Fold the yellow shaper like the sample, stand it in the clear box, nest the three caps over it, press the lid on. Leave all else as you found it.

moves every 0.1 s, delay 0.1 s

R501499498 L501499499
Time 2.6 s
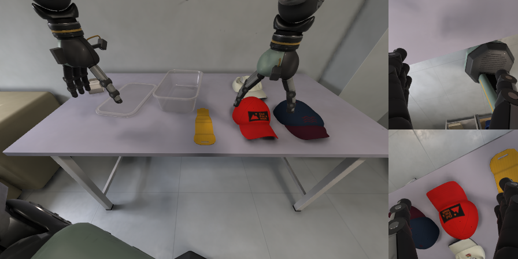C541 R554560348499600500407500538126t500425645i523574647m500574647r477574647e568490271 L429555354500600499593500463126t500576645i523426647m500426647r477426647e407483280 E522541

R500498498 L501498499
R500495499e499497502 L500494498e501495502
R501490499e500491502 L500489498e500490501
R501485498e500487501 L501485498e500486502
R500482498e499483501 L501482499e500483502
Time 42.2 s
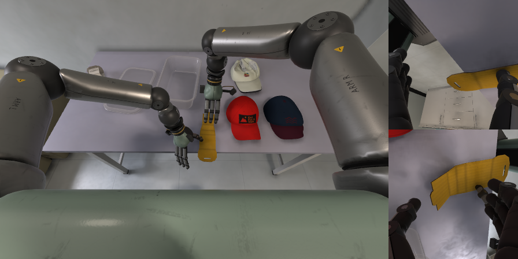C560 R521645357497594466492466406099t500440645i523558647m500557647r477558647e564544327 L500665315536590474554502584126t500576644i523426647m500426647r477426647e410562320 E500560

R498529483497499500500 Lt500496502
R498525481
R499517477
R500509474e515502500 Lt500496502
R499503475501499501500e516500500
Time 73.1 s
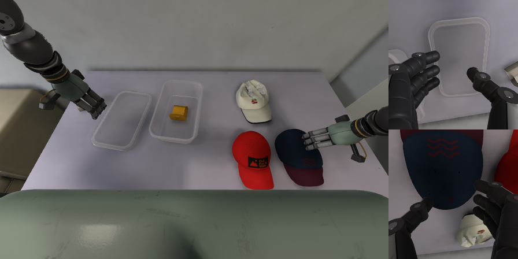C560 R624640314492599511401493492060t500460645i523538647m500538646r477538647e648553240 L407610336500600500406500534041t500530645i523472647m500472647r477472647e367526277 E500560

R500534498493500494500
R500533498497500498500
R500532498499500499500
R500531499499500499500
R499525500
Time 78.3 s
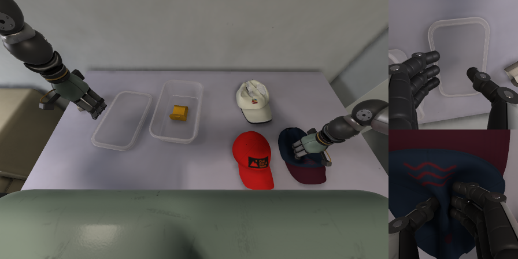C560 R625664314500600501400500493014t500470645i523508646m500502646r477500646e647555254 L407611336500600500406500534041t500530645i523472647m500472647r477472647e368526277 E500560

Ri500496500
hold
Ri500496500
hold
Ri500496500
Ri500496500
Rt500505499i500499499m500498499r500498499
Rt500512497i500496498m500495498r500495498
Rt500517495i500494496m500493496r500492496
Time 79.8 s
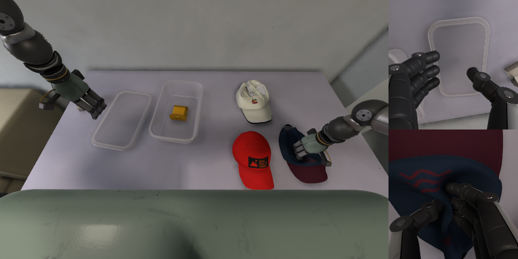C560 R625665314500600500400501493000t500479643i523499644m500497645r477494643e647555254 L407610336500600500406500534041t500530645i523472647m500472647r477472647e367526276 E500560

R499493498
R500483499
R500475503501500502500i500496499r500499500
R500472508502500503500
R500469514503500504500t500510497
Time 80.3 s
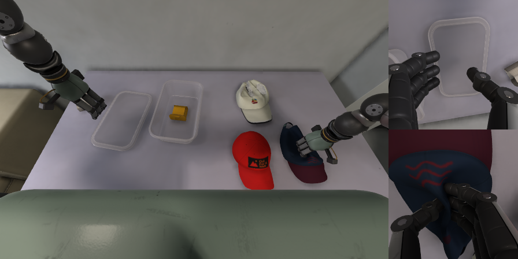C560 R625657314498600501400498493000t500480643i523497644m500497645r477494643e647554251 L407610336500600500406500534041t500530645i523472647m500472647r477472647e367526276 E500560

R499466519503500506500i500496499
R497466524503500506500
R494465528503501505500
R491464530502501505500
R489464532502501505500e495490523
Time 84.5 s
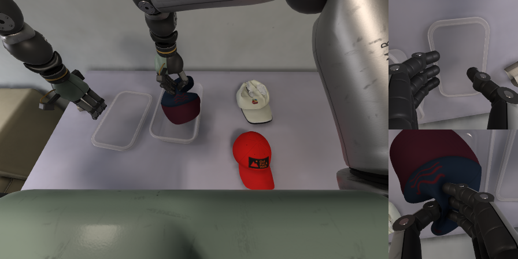C560 R482605358500600500401500513000t500482643i523494644m500499646r477494644e543514317 L407611336500600500406500534041t500530645i523472647m500472647r477472647e368526276 E500560

hold
hold
R501499499
L501499499
hold
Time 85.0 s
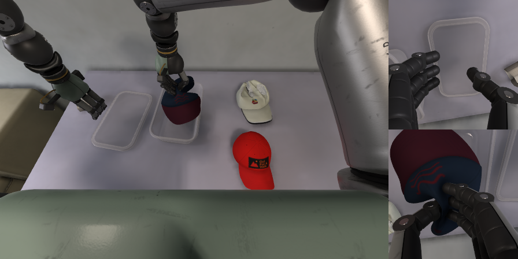C560 R482606358500600500401500513000t500482643i523494644m500499646r477494644e543514317 L407611336500600500406500534041t500530645i523472647m500472647r477472647e368526276 E500560

hold
hold
hold
R501505509500508500500
R500511519500514500500
R499519518500512500500
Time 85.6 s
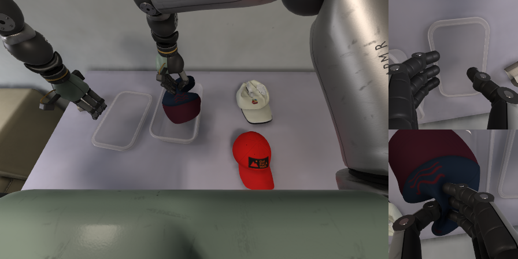C560 R482607361500600500402500521000t500482643i523494644m500499646r477494644e542516317 L407611336500600500406500534041t500530645i523472647m500472647r477472647e368526276 E500560

R500524511500507500500
R501528504
R502531500
R501531499
R501532499
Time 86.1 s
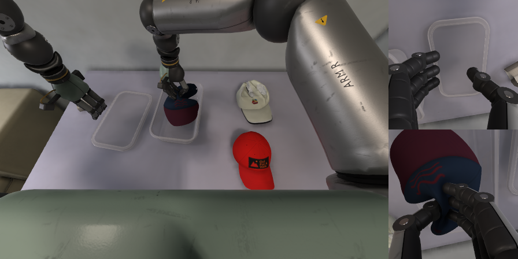C560 R482623366501600500404501529000t500482643i523494644m500499646r477494644e538527320 L407611336500600500406500534041t500530645i523472647m500472647r477472647e368526276 E500560

R500532499
R501531498e496517502
R501526496
R501521495
R501519494
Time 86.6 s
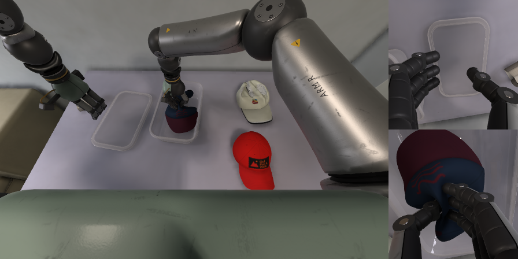C560 R482640365501600500404501529000t500482643i523494644m500499646r477494644e536538322 L407611336500600500406500534041t500530645i523472647m500472647r477472647e368526276 E500560

R501516493500501501500
R501509495t500504498i500507501m500502499r500508501
R501502498t500494500i500518502m500518501r500518502
Rt500487502i500529503m500523501r500530503
Rt500485502i500524501m500528500r500526502
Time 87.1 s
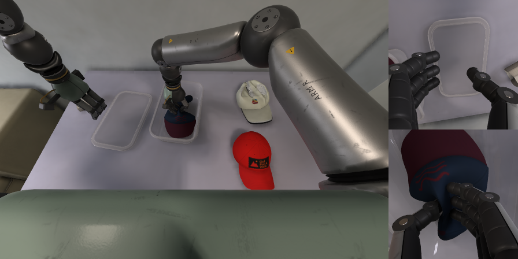C560 R481645363500600500405500530009t500480643i523504645m500507646r477504645e537541323 L407611336500600500406500534041t500530645i523472647m500472647r477472647e368526276 E500560

Ri500521501m500519500r500525501
Rt500494501r500513500
Rt500498500r500506500
hold
hold
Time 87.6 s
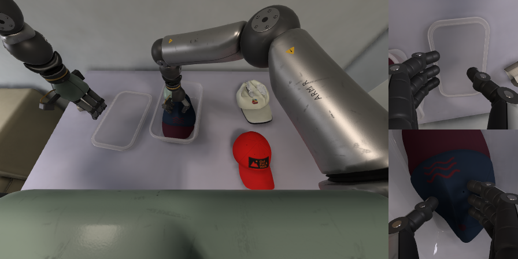C560 R481645363500600500405500530044t500468645i523529647m500530646r477531647e537541323 L407611336500600500406500534041t500530645i523472647m500472647r477472647e368526276 E500560

hold
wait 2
R501487498
R501475498
R501470499
R501473498
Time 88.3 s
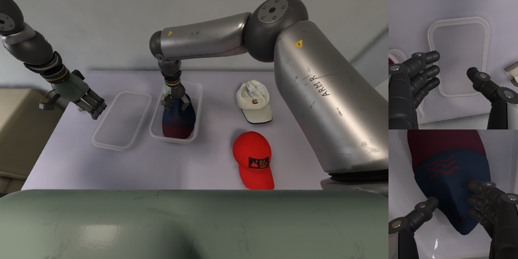C560 R481637363500600500405500530044t500468645i523530647m500530646r477531647e539535323 L407611336500600500406500534041t500530645i523472647m500472647r477472647e368526276 E500560

R501484498
R501495499
R501499499
hold
Ri500501500r500501500
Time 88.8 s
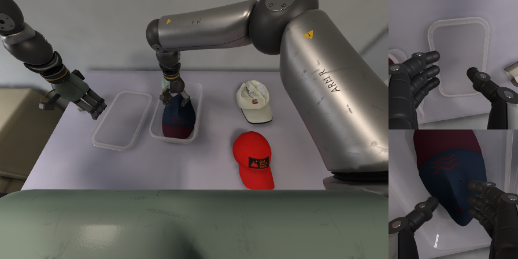C560 R481633363500600500405500530044t500468645i523530647m500530646r477531647e539533322 L407611336500600500406500534041t500530645i523472647m500472647r477472647e368526276 E500560

Rt500493502i500511502m500507502r500510502
Rt500479505i500530502m500521504r500531502
Rt500465502i500550496m500534502r500551494
Rt500466499i500557484m500536498r500558483
Rt500473496i500543481r500536486
Rr500519489
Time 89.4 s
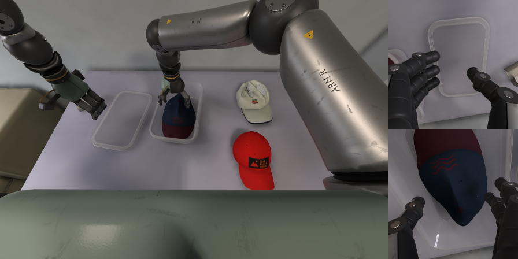C560 R481633363500600500405500530104t500440649i523578645m500561650r477579644e539533322 L407611336500600500406500534041t500530645i523472647m500472647r477472647e368526276 E500560

Rr500511492
Ri500505496r500508494
R501496499
R501483499
R504471500t500501500m500499500
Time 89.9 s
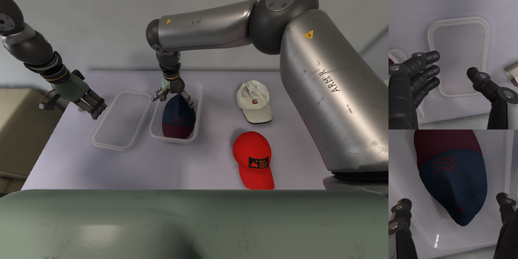C560 R481632363500600500405500530126t500425645i523602630m500573647r477602629e539533322 L407611336500600500406500534041t500530645i523472647m500472647r477472647e368526276 E500560

R519471505501499500500t500505500m500495500e512480498
R536477512502497499500t500508500m500492500e525480499
R549488517504495499500t500510499m500490499e535487502
R555496520505493500500t500510499m500490499e541491502
R557499521505493500500t500509499m500490499e541492500
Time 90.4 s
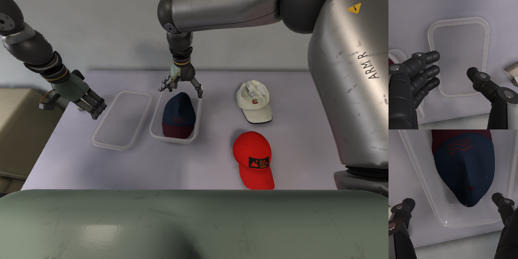C560 R495620368501600503403500526115t500432645i523602630m500565647r477603629e551523322 L407611336500600500406500534041t500530645i523472647m500472647r477472647e368526276 E500560

R557499520506493499500t500507500m500490500
R556499519506492499500t500506500m500489500
R557499520506492499500t500506500m500489500
R557499521506493500500t500507500m500488500
R556499521506493500500t500508500m500488500e539506493
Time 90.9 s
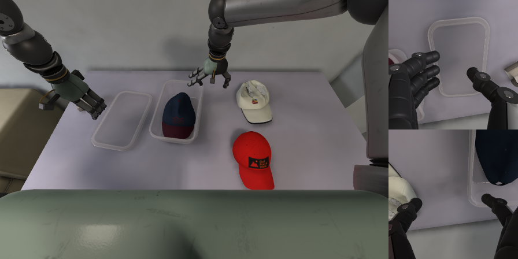C560 R529620382500599515400498510085t500444645i523602630m500547646r477602629e579520319 L407611336500600500406500534041t500530645i523472647m500472647r477472647e368526276 E500560

R556499520506493499500t500509500m500488500e540513493
R557499520506493499500t500509500m500495500e537513492
R556499520506492499500t500509500m500495500e533511491
R555501520506492499500t500509500e530514491
R553507520505494500500t500509500
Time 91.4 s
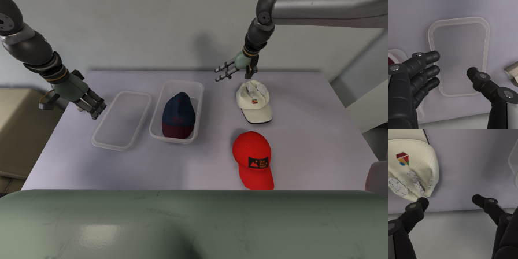C560 R556621392498597525400499497064t500454645i523602630m500536646r477602629e596524315 L407611336500600500406500534041t500530645i523472647m500472647r477472647e367526276 E500560

R550515518504495500500t500505500
R544526517t500503499m500492499e511526500
R539534515t500501500m500499500e505532504
R528529510501500500500t500504500
R517517505t500505499m500496499
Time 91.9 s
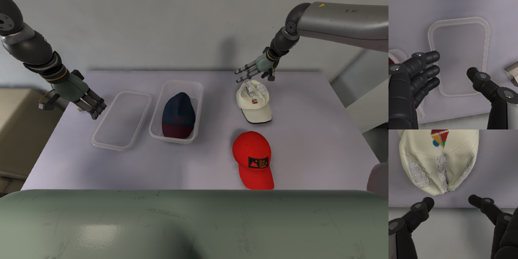C560 R582632403496595530401500489051t500461645i523602630m500530646r477602629e605536313 L407610336500600500406500534041t500530645i523472647m500472647r477472647e367526276 E500560

R508507501t500510498i500497502m500487497r500497503
Rt500502500i500501499m500502500r500500499
Ri500503497r500501499
Ri500503498m500509502r500502498
Ri500504496
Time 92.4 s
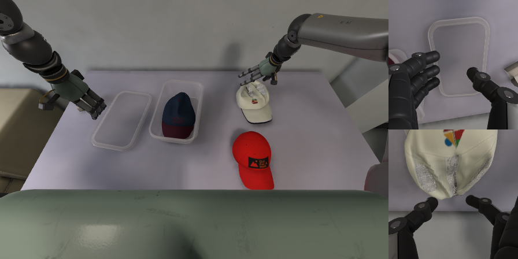C560 R587637404496595531401500489044t500467644i523599632m500529646r477601630e606540314 L407610336500600500406500534041t500530645i523472647m500472647r477472647e367526276 E500560

Ri500503497
R499499499i500502498
hold
hold
R500499499
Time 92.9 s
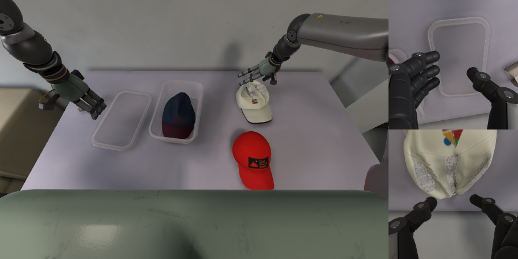C560 R587637405496595531401500489049t500466645i523603629m500533647r477602629e606540314 L407611336500600500406500534041t500530645i523472647m500472647r477472647e367526276 E500560

hold
hold
R501513510500501500500
R501526521
R499532522500501500500
R500531519500502500500
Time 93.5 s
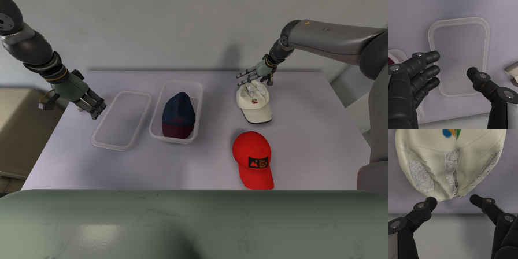C560 R587644411497595530400500490049t500466645i523603629m500533647r477603629e599545318 L407610336500600500406500534041t500530645i523472647m500472647r477472647e367526276 E500560

R500531511
R500529505
R501526501
R501524499
R500519498
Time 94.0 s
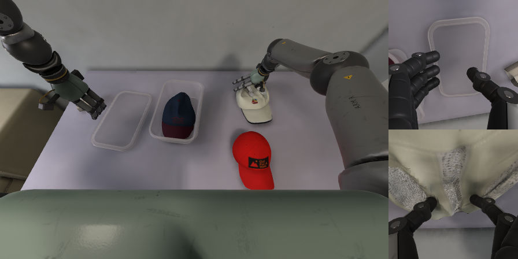C560 R587661416497595530400500492049t500466645i523603629m500533647r477603629e586561323 L407610335500600500406500534041t500530645i523472647m500472647r477472647e367526275 E500560

R500514498
R500506498
hold
Rt500503500m500497500
Rt500505500m500495500
hold
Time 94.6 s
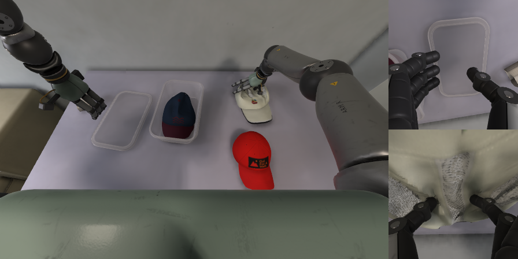C560 R587665416498595531400500492049t500466645i523603629m500533646r477603629e583566323 L407611336500600500406500534041t500530645i523472647m500472647r477472647e368526276 E500560

hold
Rt500505500m500495500
hold
Rt500505500m500495500
Rt500505500m500496500
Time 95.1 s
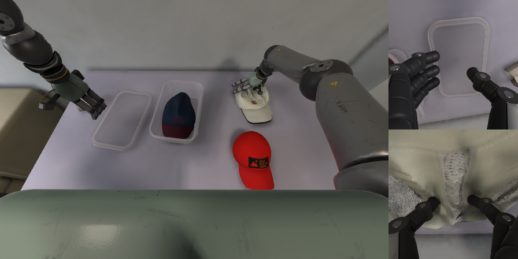C560 R587665416498595531400500492041t500469645i523603629m500528646r477603629e583566323 L407611336500600500406500534041t500530645i523472647m500472647r477472647e368526276 E500560

Rt500505500m500496500
Rt500505500m500496500
Rt500505500m500496500
Rt500505500m500496500
Rt500505500m500496501
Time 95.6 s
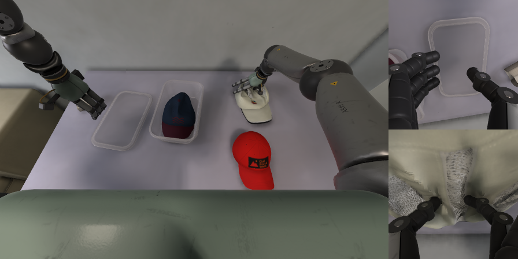C560 R587665417498595531400501492034t500472645i523603629m500523646r477603629e583566323 L407611336500600500406500534041t500530645i523472647m500472647r477472647e368526276 E500560

Rt500505500m500496501
Rt500505500m500496500
Rt500505500m500495500
Rt500506500m500495500
Rm500495500
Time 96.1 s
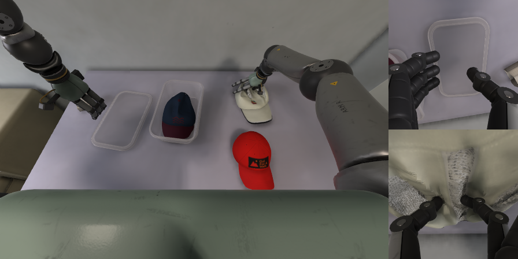C560 R587665417498595531400501492024t500476645i523603629m500517647r477603629e583566323 L407611336500600500406500534041t500530645i523472647m500472647r477472647e368526276 E500560

Rt500506500m500495500
Rt500506500m500495500
Rt500506500m500495500
Rt500506500m500495500
Rt500506500m500495500
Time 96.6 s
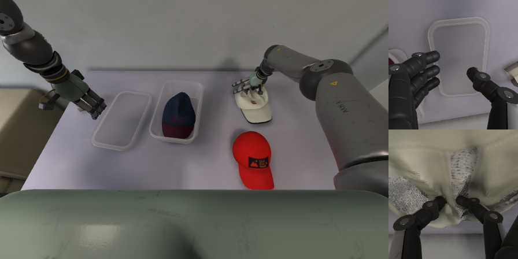C560 R587664417499595531400501492014t500479645i523603629m500511647r477603629e582566323 L407611336500600500406500534041t500530645i523472647m500472647r477472647e368526276 E500560

Rt500506500m500494500
Rt500507500m500494500
Rt500507499m500494499
Rt500507499m500495499
Rt500506500m500497500
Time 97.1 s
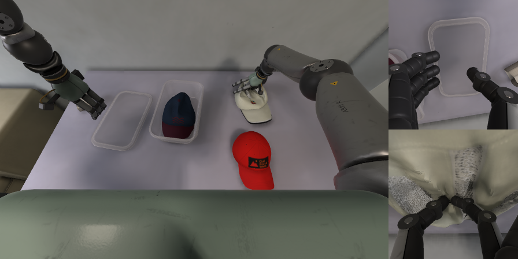C560 R587664417498595531400501492000t500485646i523603629m500503647r477603629e582566323 L407611336500600500406500534041t500530645i523472647m500472647r477472647e368526276 E500560

Rt500506500
Rt500506500
R498505496t500507499
Rt500508499
Rt500508499
Rt500508499
Rt500504498m500495498
Rt500510495i500497502m500486493r500498502
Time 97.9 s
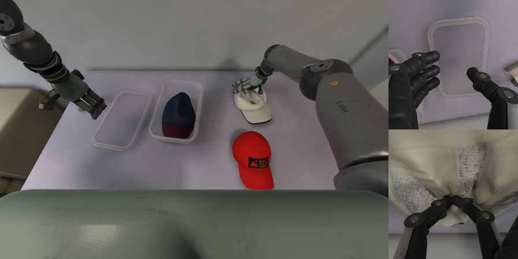C560 R587664417498595531400501492000t500491647i523603629m500504648r477603629e582566323 L407611336500600500406500534041t500530645i523472647m500472647r477472647e368526276 E500560

Rt500515492i500494505m500477487r500494505
Rt500519490i500494505m500472483
Ri500494505r500494505
Ri500494505m500473484r500494505
Ri500493505r500493505
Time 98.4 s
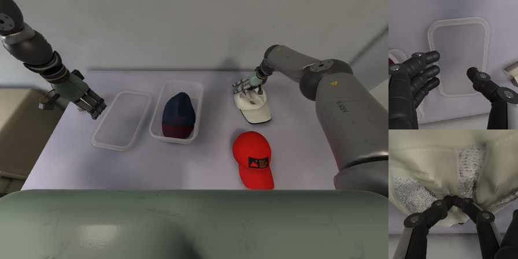C560 R587664417498595531400501492000t500492645i523596635m500503648r477596634e582566323 L407611336500600500406500534041t500530645i523472647m500472647r477472647e368526276 E500560

Ri500493504r500493505
Ri500493504r500494504
Ri500493504r500494504
Ri500493504
Ri500493504
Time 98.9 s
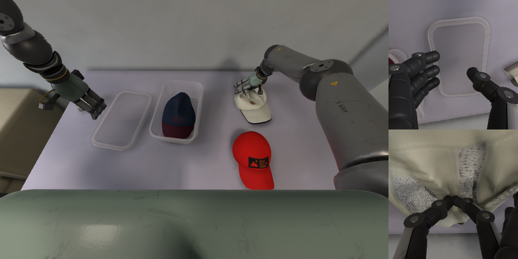C560 R587664417498595531400500492000t500492645i523586641m500503648r477587641e583566323 L407611336500600500406500534041t500530645i523472647m500472647r477472647e368526276 E500560

Ri500493504
R499504496
R500498496
R500490496i500496502
R501483499t500508495i500502498m500485490r500504497
R500479501t500487499i500513492m500511498r500511492
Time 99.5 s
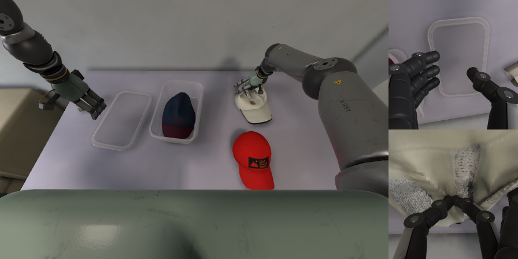C560 R587663416497595530400500492000t500492645i523580645m500503648r477585642e584564322 L407611336500600500406500534041t500530645i523472647m500472647r477472647e368526275 E500560

R500479501t500473500i500519488m500531499r500512491
R500479502i500516489m500533500r500512491
R500480503t500477500i500512491r500510492
R500480503r500506495
R500487500m500505500
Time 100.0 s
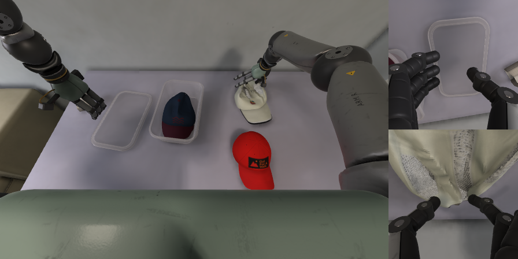C560 R587652418497595531400500492047t500468645i523599632m500533647r477599632e585558323 L407610335500600500406500534041t500530645i523472647m500472647r477472647e367526275 E500560

Rr500501499
Rt500498500
hold
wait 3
R501500497
hold
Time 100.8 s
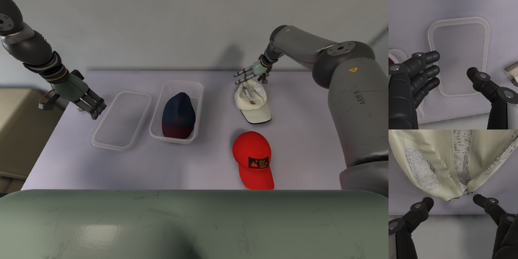C560 R587649419497595530400500492059t500461645i523602629m500538647r477602629e584556323 L407611335500600500406500534041t500530645i523472647m500472647r477472647e367526275 E500560

R500499497
hold
hold
R494504500503497500500t500497500m500503500
R488509503506494501500t500493500m500507500
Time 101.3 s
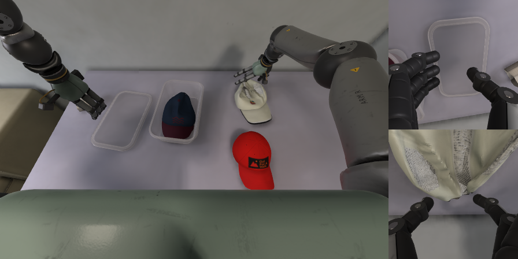C560 R586649419497595531400500491059t500461645i523602629m500538647r477602629e585556323 L407611335500600500406500534041t500530645i523472647m500472647r477472647e367526275 E500560

R486511505506492501500t500490500m500510500
R486511506506492501500
R490514504505494501500
R495516501
R497516500501499500500
